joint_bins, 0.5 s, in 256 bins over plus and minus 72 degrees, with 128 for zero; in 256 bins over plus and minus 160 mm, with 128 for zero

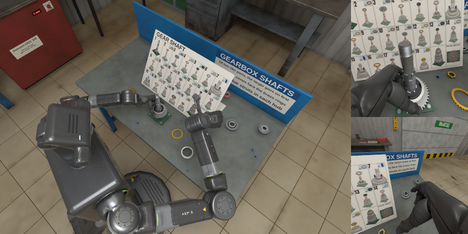R joints 72 26 -67 105 36 -85 104, 548 -23 1055, 21 45 -87, 90 -43 0, 69, tips 15 -10 124, 15 104 124, 6 44 74, -10 40 66, -21 39 59. L joints -5 50 -13 121 27 -53 73, 422 274 860, 22 -46 -86, -90 -43 0, 62, tips 15 5 125, 15 -100 126, 6 -44 69, -10 -41 61, -22 -40 55. Torso joints 337. Base. Camera 124 -353 1924, 28 42 -86, 82 -57 -1

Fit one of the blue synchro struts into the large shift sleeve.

126 132 128 130 131 134 122 142 128 138 128 128 120 129 128 128 128 128 128 128 128 128 128 126 132 132 131 132 127 129 166 128 128 128 128 128 128 128 128 130 128 128 132 128 127 130 128 128 128 128
